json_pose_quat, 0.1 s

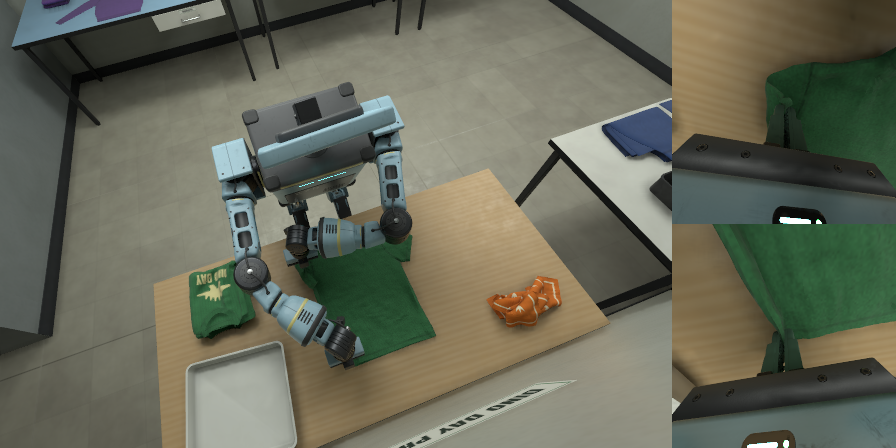R 663 -103 31, 12 1 -99, -1 100 1, 4. L 306 -148 61, 0 -7 -100, -1 100 -7, 4. Base. Camera 777 -97 1131, -48 10 -87, 32 94 -7
{"right": {"position": [0.663, -0.103, 0.031], "rotation": [0.060, -0.005, 0.998, 0.006], "gripper": 0.004}, "left": {"position": [0.306, -0.148, 0.061], "rotation": [0.002, -0.003, 0.999, -0.035], "gripper": 0.004}, "base": [0.000, 0.000, 0.000]}

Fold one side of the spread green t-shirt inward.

{"right": {"position": [0.663, -0.102, 0.033], "rotation": [0.062, -0.005, 0.998, 0.006], "gripper": 0.006}, "left": {"position": [0.307, -0.147, 0.064], "rotation": [0.002, -0.003, 0.999, -0.036], "gripper": 0.006}}
